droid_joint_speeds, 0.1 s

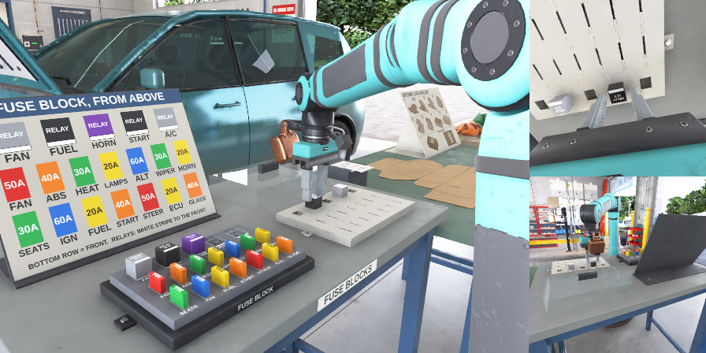R joints 45 3 102 0 75 -34, 502 -433 52, 0 0 -100, 18 98 0, 42. Camera 123 389 354, 51 -81 -28, -85 -53 1

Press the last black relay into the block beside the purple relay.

[0.00, 0.01, 0.02, 0.00, -0.03, 0.00, 0.62]
